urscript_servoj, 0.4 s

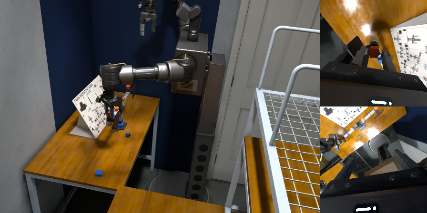R joints 159 15 -105 112 -62 63 -141, 330 -80 1481, 0 0 -100, -40 -92 0, 110. L joints 90 28 -109 103 -72 -4 33, 497 205 1026, 0 0 -100, 75 -66 0, 44. Torso joints 912. Base. Camera 34 1718 2013, 9 -86 -50, -99 -14 7
servoj([2.7822, 0.2545, -1.8260, 1.9501, -1.0867, 1.1030, -2.4663]) # right
rq_move(0) # right
servoj([1.5688, 0.4877, -1.8982, 1.7982, -1.2506, -0.0774, 0.5746]) # left
rq_move(152) # left
set_torso([0.912])
set_base([0.000, 0.000, 0.0000])

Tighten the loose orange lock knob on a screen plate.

servoj([2.7747, 0.2565, -1.8223, 1.9619, -1.0782, 1.0917, -2.4514]) # right
servoj([1.5487, 0.4895, -1.8795, 1.7909, -1.2644, -0.0921, 1.4688]) # left
set_torso([0.916])
